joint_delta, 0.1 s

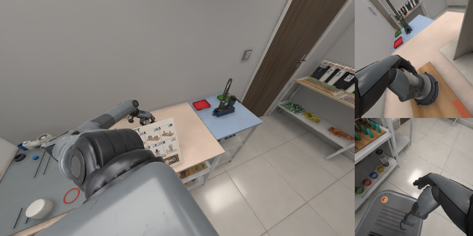R joints -15 13 -32 53 -149 16 -162, 190 -65 578, -37 37 -85, 90 -9 -43, 96, tips 17 -13 122, 29 106 123, 6 107 125, -18 107 121. L joints -39 50 31 89 91 -53 -51, 259 652 909, -1 -1 -100, -99 12 1, 40, tips 16 -17 124, 26 -73 125, 6 -75 125, -14 -42 56. Torso joints 807. Base. Head 54 46. Camera 97 65 1563, 41 56 -72, 81 -59 0

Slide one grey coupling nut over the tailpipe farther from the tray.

R500498502500496502501500t500500500i500500500m500500500r500500500 L580541490379587347253485t506456484i498522494m500523492r500500500 B500500500 E499500
